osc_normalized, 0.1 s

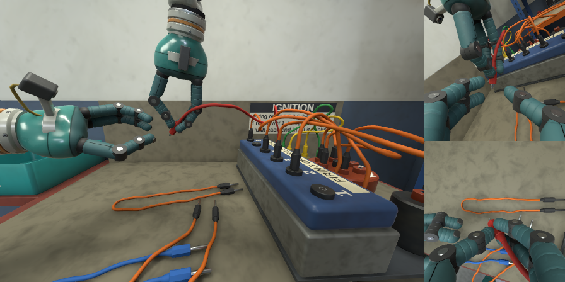R 501 47 1040, 22 21 -95, 21 -96 -16, 0, tips 0 -7 143, 12 7 146, -12 10 148. L 478 101 1027, 46 -88 -8, -72 -32 -61, 24, tips 0 21 145, 12 -20 147, -12 -20 146. Base. Head -4 13. Camera 201 -7 1070, 97 -7 -23, -7 -100 0

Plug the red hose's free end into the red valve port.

[0.005, -0.027, 0.048, -0.026, 0.017, 0.015, 1.00, 0.000, 0.000, 0.000, 0.000, 0.000, 0.000, 0.000, 0.000, 0.000, -0.026, -0.004, -0.005, 0.133, -0.093, -0.027, 0.62, 0.000, 0.000, 0.000, 0.000, 0.000, 0.000, 0.000, 0.000, 0.000, 0.000, 0.000, 0.000, 0.000, 0.000]
